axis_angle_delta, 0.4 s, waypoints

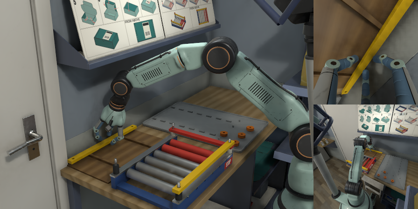R 661 66 898, 36 -7 -93, 91 -18 37, 40, tips 0 -28 147, 24 14 146, -23 14 146. Base. Camera -49 1118 1527, 40 -84 -37, -90 -43 -1

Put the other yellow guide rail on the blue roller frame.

position: 1.0 -0.2 -0.3; rotation: -0.29 -0.96 0.00 1.2; gripper: 3.9; thumb: 0.0 0.0 0.0; index: -0.1 0.0 0.0; middle: 0.0 0.1 0.0
